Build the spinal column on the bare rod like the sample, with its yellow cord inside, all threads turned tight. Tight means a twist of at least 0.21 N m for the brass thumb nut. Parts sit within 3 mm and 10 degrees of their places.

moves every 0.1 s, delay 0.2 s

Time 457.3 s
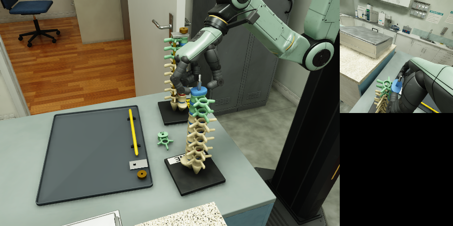C537 R525595397510594467406498466029t522523628i522590631m508552583r487549573e617589447

R497483507i499500500r500500503
R496480512m500500502
R495483515
R496490512
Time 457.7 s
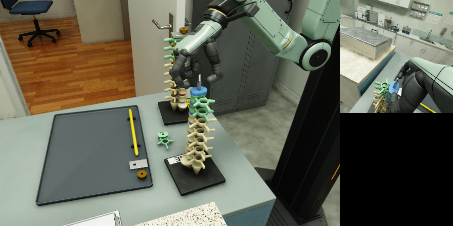C537 R524590399510594467406498466029t523523628i522590631m508552589r487548579e615589446

R498496506
hold
R500500499
hold
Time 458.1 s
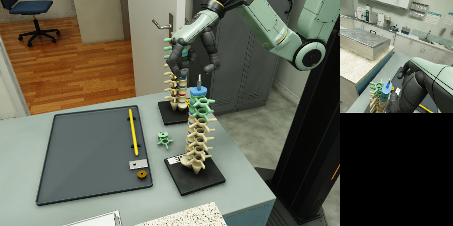C537 R523587403510594467406498466029t522523628i522590631m508552589r487548579e610588446

hold
hold
Rt500498506i499505507
Rt501488516i498516516
Rt499475519i498528517
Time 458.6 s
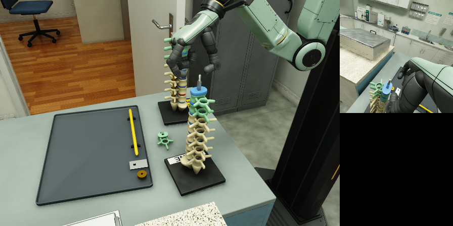C537 R523587403510594467406498466030t522522629i521591632m508552589r487548579e610588446

Rt497469513i499525511
Rt497476504
Ri501507499
Rt499496499
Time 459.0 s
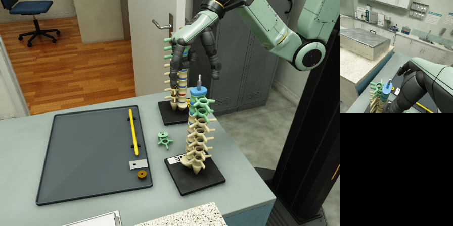C537 R523587403510594467406498466077t520491648i519621649m508552589r487548579e610588446

Ri500503499
hold
hold
hold
hold
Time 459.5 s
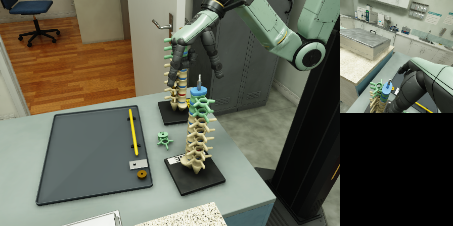C537 R523587403510594467406498466083t519487647i520625648m508552589r487548579e610588446

R491502504501501500500t500502501i500493502
R481503508502502500500t500505501i500489501
R471505514503502501500t500509501i500487501
R463506518504503501500t500511501i500489500
R459507518505504501500t500510500i500490500
